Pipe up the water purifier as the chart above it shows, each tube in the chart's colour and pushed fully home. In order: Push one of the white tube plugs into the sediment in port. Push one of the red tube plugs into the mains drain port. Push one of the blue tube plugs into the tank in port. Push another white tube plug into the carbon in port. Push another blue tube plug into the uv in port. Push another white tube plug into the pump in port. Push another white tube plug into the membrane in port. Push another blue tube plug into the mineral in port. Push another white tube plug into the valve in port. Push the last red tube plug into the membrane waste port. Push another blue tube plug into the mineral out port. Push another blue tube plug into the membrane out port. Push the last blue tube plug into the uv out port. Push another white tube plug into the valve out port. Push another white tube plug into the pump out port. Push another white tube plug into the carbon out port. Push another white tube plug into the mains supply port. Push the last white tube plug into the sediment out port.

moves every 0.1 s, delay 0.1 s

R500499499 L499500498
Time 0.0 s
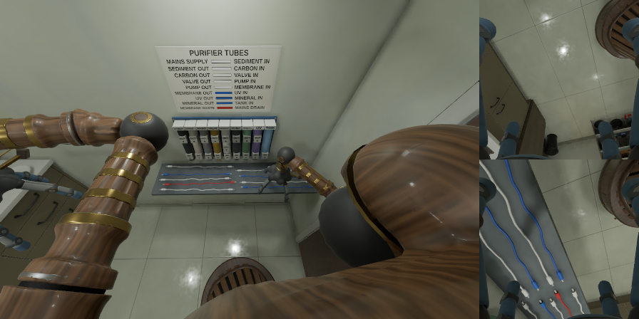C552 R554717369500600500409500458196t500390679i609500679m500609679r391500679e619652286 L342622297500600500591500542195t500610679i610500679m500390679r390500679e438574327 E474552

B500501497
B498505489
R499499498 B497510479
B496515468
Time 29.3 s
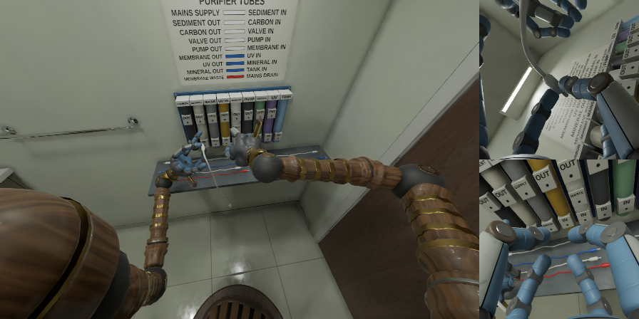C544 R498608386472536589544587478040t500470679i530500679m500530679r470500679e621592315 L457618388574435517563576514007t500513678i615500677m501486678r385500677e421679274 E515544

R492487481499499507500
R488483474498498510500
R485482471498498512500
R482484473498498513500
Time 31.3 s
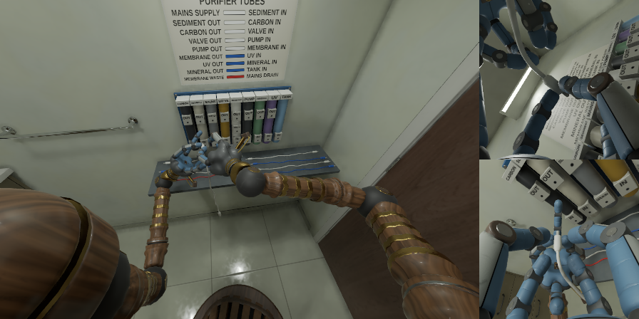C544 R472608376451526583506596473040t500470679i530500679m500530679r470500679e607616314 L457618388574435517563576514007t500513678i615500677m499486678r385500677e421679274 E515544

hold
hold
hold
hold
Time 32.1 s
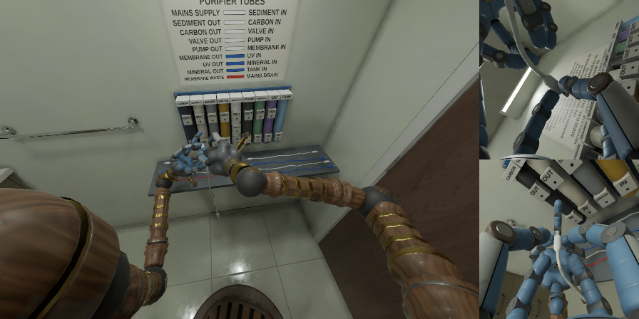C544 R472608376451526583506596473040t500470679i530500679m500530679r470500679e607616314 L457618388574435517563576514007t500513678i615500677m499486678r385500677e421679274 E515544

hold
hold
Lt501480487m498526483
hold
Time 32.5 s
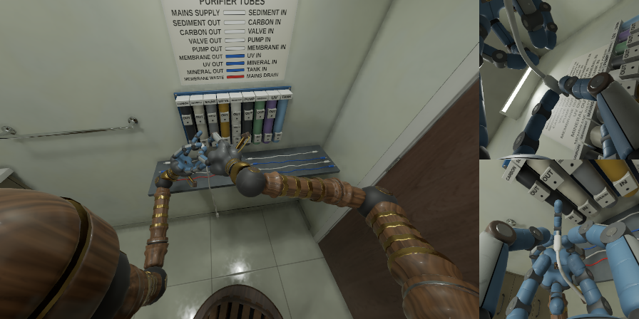C544 R472608376451526583506596473040t500470679i530500679m500530679r470500679e607616314 L457618388574435517563576514007t500513678i615500677m499486678r385500677e421679274 E515544

hold
hold
hold
hold
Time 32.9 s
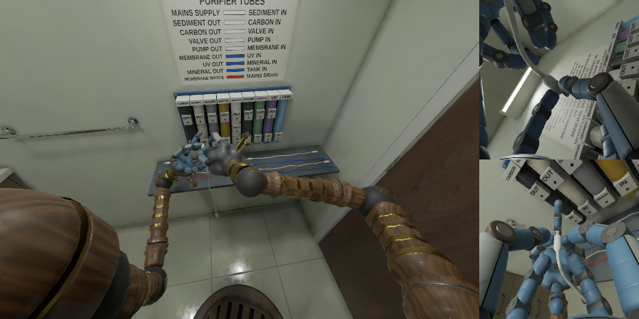C544 R472608376451526583506596473040t500470679i530500679m500530679r470500679e607616314 L457618388574435517563576514007t500513678i615500677m500486678r385500677e421679274 E515544

hold
hold
hold
hold
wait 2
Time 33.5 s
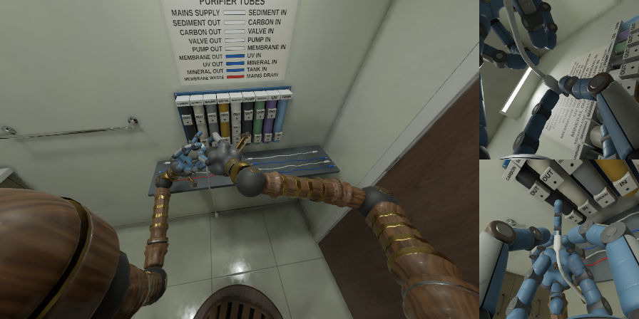C544 R472608376451526583506596473040t500470679i530500679m500530679r470500679e607616314 L457618388574435517563576514007t500513678i615500677m500486678r385500677e421679274 E515544

hold
R496502500501501500500
R490506502t500503500i497500500m500497500r503500500
R485510504501502501500t500502499i497500499m500497499r503500499
R483511505502502501500t500505498i492500497m500492497r508500497
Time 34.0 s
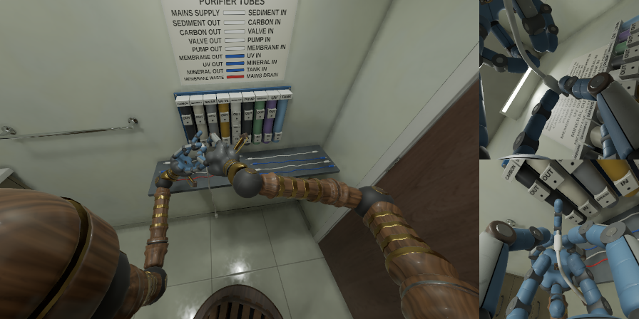C544 R470610377452526584506596474039t500471679i529500679m500529679r471500679e604617315 L457618388574435517563576514007t500513678i615500677m500486678r385500677e421679274 E515544

R485511506t500501500i499500500m500499500r501500500
R488509506t500503499i496500498m500496498r504500498
R491506504t500499501i501500501m500501501r499500501
R494504502t500501500i499500500m500499500r501500500
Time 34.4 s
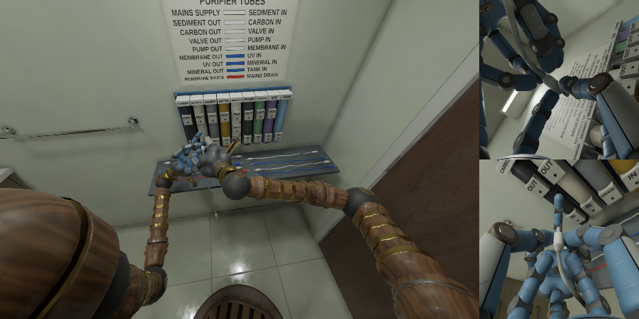C544 R463615380453524585504597475031t500475678i525500677m500525677r475500677e597621317 L457618388574435517563576514007t500513678i615500677m500486678r385500677e421679274 E515544

Rt500503499i495500498m500495498r505500498
Rt500503501i498500501m500498501r502500501
Rt500502501i499500502m500499502r501500502
Rt500503501i499500502m500499502r501500502
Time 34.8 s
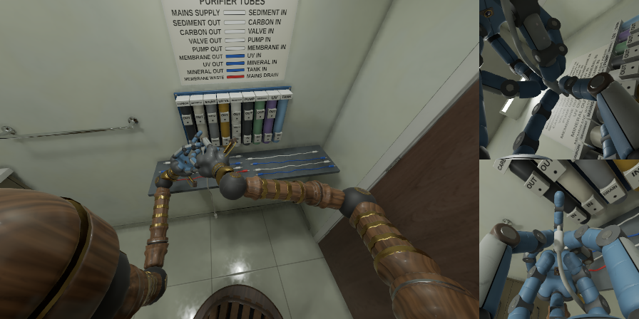C544 R461616381453524585504597475025t500477678i522500677m500522677r478500677e596621317 L457618388574435517563576514007t500513678i615500677m500486678r385500677e421679274 E515544

Rt500504500i496500500m500496500r504500500
Rt500505500i495500500m500495500r505500500 Lm499526483
Rt500505500i495500500m500495500r505500500
Rt500505500i495500500m500495500r505500500
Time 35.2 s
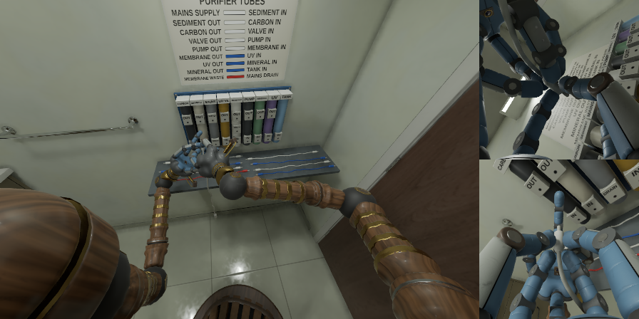C544 R461616381453524585504597475019t500481679i519500679m500520679r481500679e596621317 L457618388574435517563576514007t500513678i615500677m500486678r385500677e421679274 E515544

Rt500503500i495500500m500495500r505500500
Rt500499500i499500500m500495500r505500500
Rm500499499
Rt500506497i492500496m500493496r506500496
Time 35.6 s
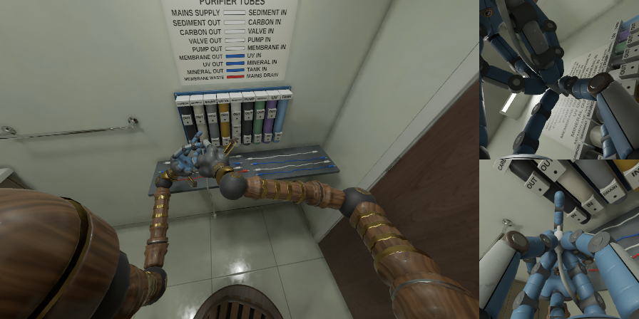C544 R461616381453524585504597475012t500484680i516500680m500515680r485500680e596621317 L457618388574435517563576514007t500513678i615500677m500486678r385500677e421679274 E515544

Rt500510495i487500493m500489493r511500493
Ri487500493
hold
hold
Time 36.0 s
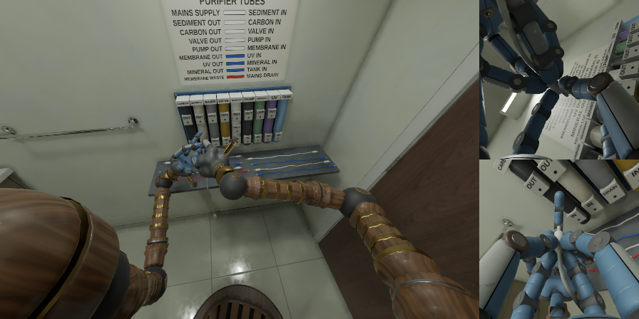C544 R461616381453524585504597475009t500485679i516500679m500514678r487500679e596621317 L457618388574435517563576514007t500513678i615500677m500486678r385500677e421679274 E515544

Rt500512494i482500490m500484491r516500491 Lt500489494m499514492
Rt500515492i478500487m500480488r520500488 Lt500501500m500501500
Rr520500487 Lm500499500
Lt500501500m500499500
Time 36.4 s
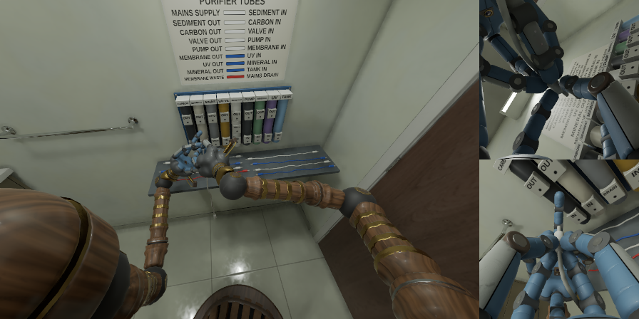C544 R461616381453524585504597475008t500486679i515500679m500514678r487500679e596621317 L457618388574435517563576514010t500515679i615500677m500485679r385500677e421679274 E515544

Lt500501499m500498499
Lt500502499m500497499
Lt500507500i513500493m500493500r487500493
Lt500507500i517500491r483500491
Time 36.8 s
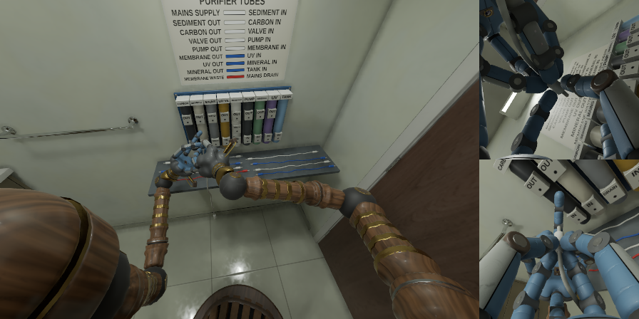C544 R461616381453524585504597475008t500486678i515501679m500514678r487500678e596621317 L457618388574435517563576514015t500517678i616500677m500483678r384500677e421679274 E515544

Lt500504501i520500487m500496501r479500487
Li516500489r484500489
Li513500490r487500490
Li508500493
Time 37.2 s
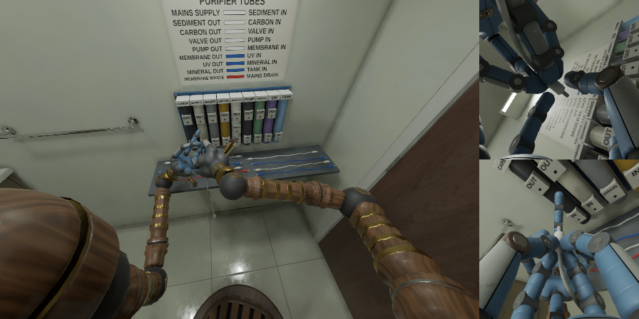C544 R461616381453524585504597475008t500486678i515501679m500514678r487500678e596621317 L457618388574435517563576514025t500523679i639500663m500478679r360500663e421679274 E515544

L500500498i504500496r496500496
L498501498i503500498r498500498
L493504496
L485507494
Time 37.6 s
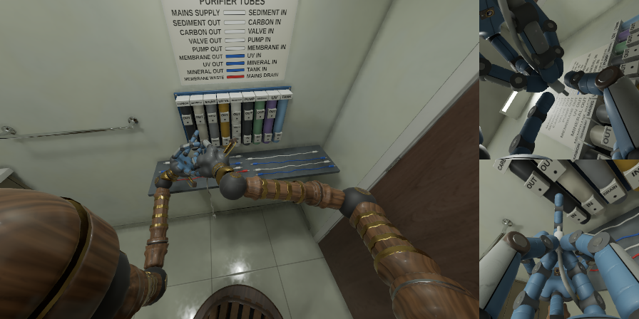C544 R461616381453524585504597475008t500486678i515501679m500514678r487500678e596621317 L456619388574435517563576514025t500522679i646500657m500478679r355500658e421679274 E515544

R500501500 L476509493499500501500
R500503502500501498500 L466509491497499503500e498500497
R499508506500501495500 L462508489493498506500e501501495
R498514512501501492500 L464506489488497511500e502502494
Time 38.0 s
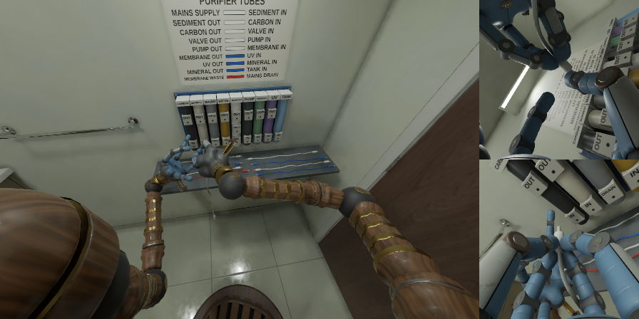C544 R461618382454525585506597475008t500486678i515501679m500514678r487500678e595621317 L444623385576439521560579512025t500522679i646500658m500478679r354500658e421680272 E515544

R498520518501501488500 L469504490483496516500e502501496
R497526524501502484500 L476504492479494520500e500500498
R496529527501502482500 L480504494477493522500e493499500
R496531528501502482500t500515491i477499485m500478486r521500486 L480505494476493522500e484497503
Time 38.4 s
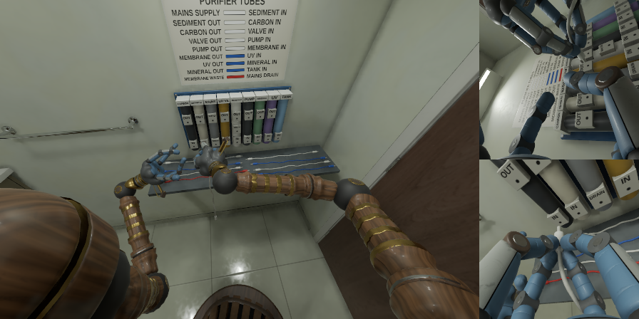C544 R460628392462532587526594476008t500486678i515501679m500514678r487500678e591615322 L431627382586469541538592491025t500522679i646500658m500478679r354500658e423680269 E515544

R497530528501502482500t500517490i474499483m500475484r524500484 L479504494476493522500
R496530527501502483500t500519488i472499481m500473482r526500482 L480504495476493522500
R496525527500502486500t500520488i470499480m500472481r527500481 L481504495476494522500
R496521527500501489500 L482504495475494521500
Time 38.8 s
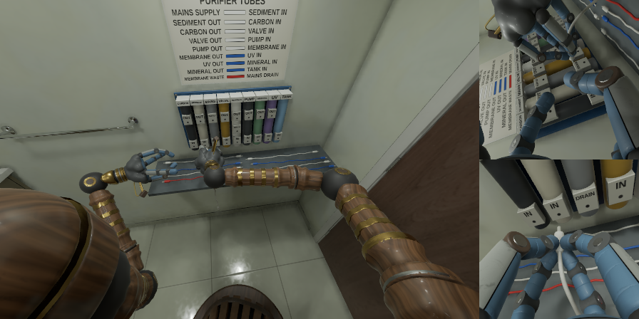C544 R458643405474539588549584477008t500487678i515501679m500514678r487500678e581608327 L422631381583516553509591458025t500522679i646500658m500478679r354500658e414678271 E515544

R497515526500501493500 L483504496475493522500
R498510523500500497500 L483504496476493522500
R499505517 L484503496477494521500e447468516
R499502510 L485504497479495519500e450465516
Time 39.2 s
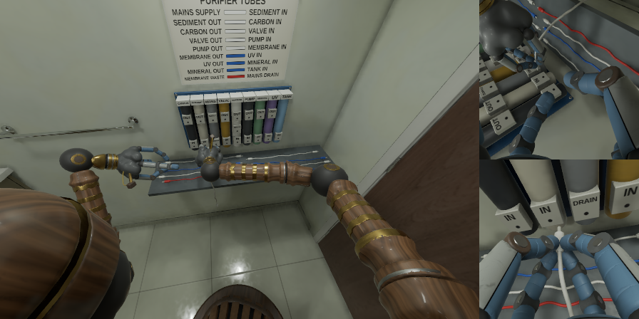C544 R457649417479542588556579476007t500487678i515501679m500514678r487500678e573606329 L413636379565561546488568428025t500522679i646500658m500478679r354500658e394669277 E515544

R499500505t500517489i474499483m500475483r524500483 L487503497483495516500e460469514
Rt500514492i479499487m500480488r520500488 L493502498488497511500e469474508
L496500498493499506500e478482503
L499499498e490492501
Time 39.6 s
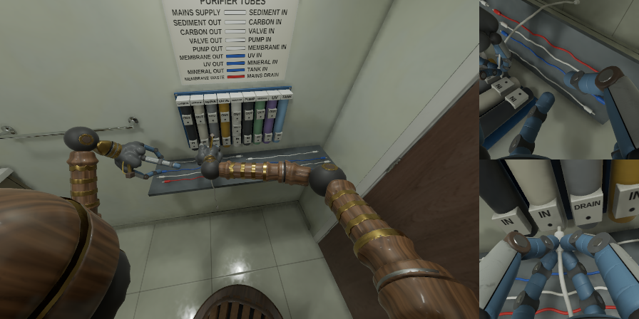C544 R457650420478542588556579476008t500487679i515501679m500514679r487500679e571606329 L407638378547582533481546413025t500522679i646500658m500478679r354500658e376656282 E515544

Rm500479487
hold
hold
hold
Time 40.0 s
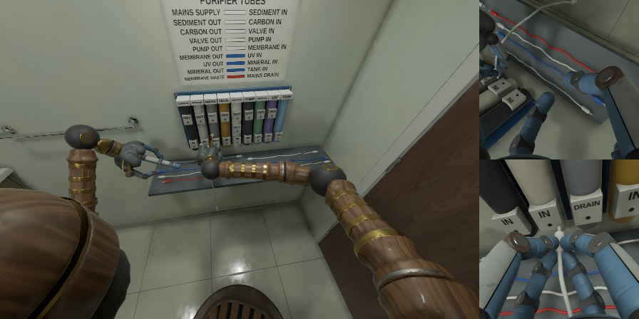C544 R457650420478542588556580476008t500486679i515501679m500514679r487500679e572605329 L407638378546583532480545413025t500522679i646500658m500478679r354500658e373654282 E515544

hold
hold
hold
hold
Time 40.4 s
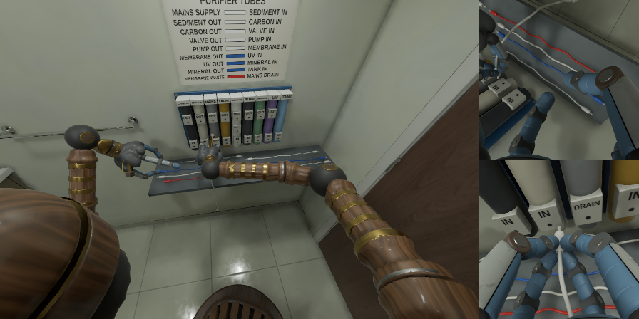C544 R457650420478542588556580476008t500486679i515501679m500514679r487500679e572606329 L407638378546583532480545413025t500522679i646500658m500478679r354500658e373654282 E515544

hold
hold
hold
hold
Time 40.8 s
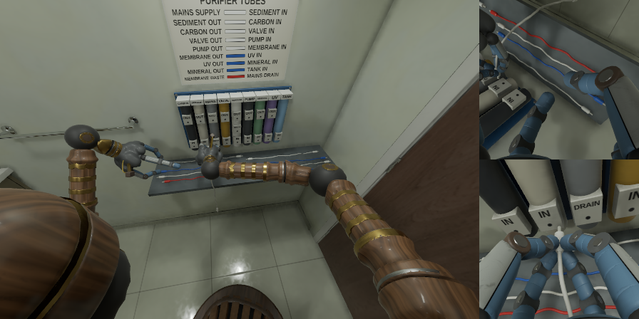C544 R457650420478542588556580476008t500486679i515501679m500514679r487500679e572606329 L407638378546583532480545413025t500522679i646500658m500478679r354500658e373654282 E515544

R501498501
R500498503
R500498505501500500500
R500498507
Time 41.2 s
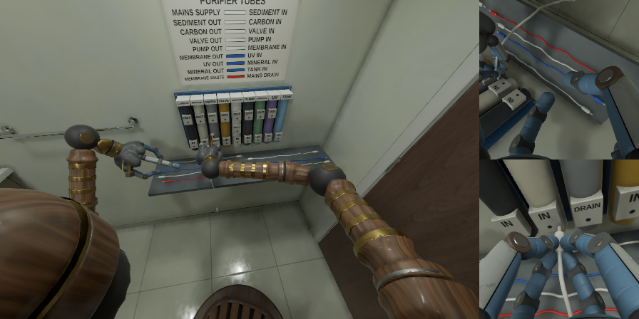C544 R456650421478541588556580476008t500486679i515501679m500514679r487500679e571605329 L407638378546583532480545413025t500522679i646500658m500478679r354500658e373654282 E515544

R499498507501500500500
R499498506
R500499507t500516490i476499485m501476485r523500485
R501499508t500517489i473498483m501474483r526500483
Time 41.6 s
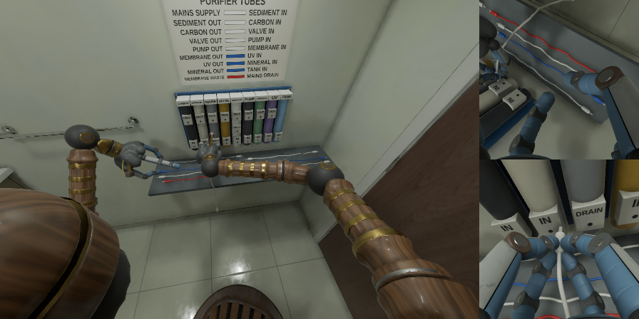C544 R456650423478541589556580477008t500487678i514502679m499514679r487500679e570605330 L407638379546583532480545413025t500522679i646500658m500478679r354500658e373654283 E515544

R501499508t500519487i471498480m501471480r528500480
Rt500519488
Ri472498481
hold
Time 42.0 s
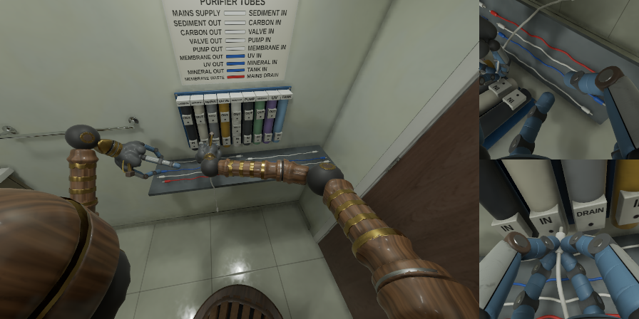C544 R456650424478541589556580477007t500488678i513503678m498514678r486500679e569605330 L407638379546583532480545413025t500522679i646500658m500478679r354500658e373654283 E515544

hold
R502499506
R503499503
R503499498
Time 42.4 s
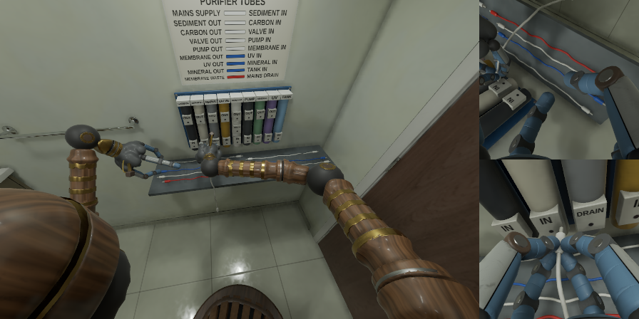C544 R456650423478541589556580477007t500487678i513503678m498514678r486500679e569605330 L407638379546583532480545413025t500522679i646500658m500478679r354500658e373654283 E515544

R503499494
R502499492
R502498491t500514492i479498487m502478487r521500487
Rt500513492m502479487
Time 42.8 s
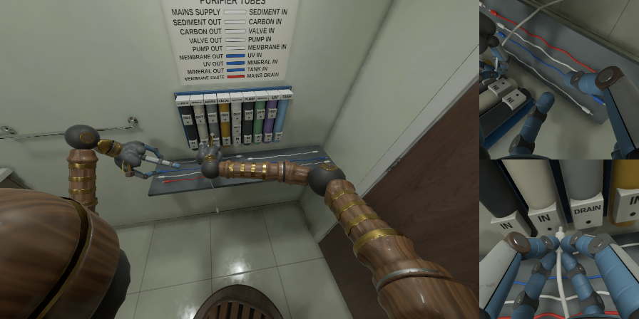C544 R456650421478540589556580477007t500487678i514502678m498514678r486500679e571605329 L407638378546583532480545413025t500522679i646500658m500478679r354500658e373654282 E515544

hold
Ri479498487
hold
hold
hold
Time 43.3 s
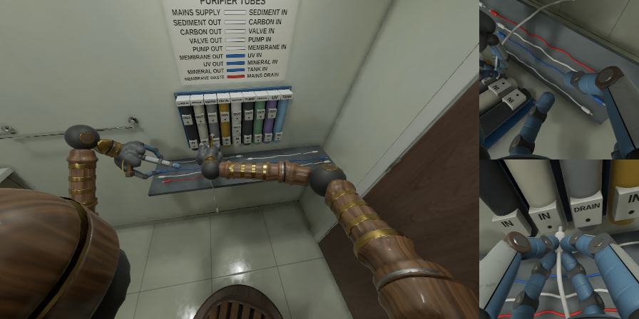C544 R457650420478540589556580477008t500487678i514502678m498514679r486500679e571606329 L407638378546583532480545413025t500522679i646500658m500478679r354500658e373654282 E515544

R501498500500499500500
R501498502500497500500
R501498504500496500500
R501497505500496500500
